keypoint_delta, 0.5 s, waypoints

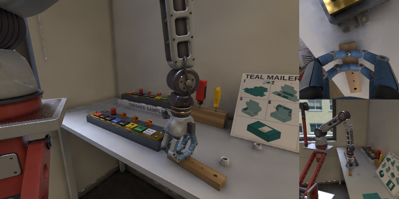R 95 306 420, 1 100 1, 84 -2 54, 5, tips 18 -11 130, 18 10 130, -18 6 130, -18 -7 129. Camera 324, 0 25 97, 100 1 0

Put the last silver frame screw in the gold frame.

R498488501504500503495500497t500501500i500496498m500497499r500503499
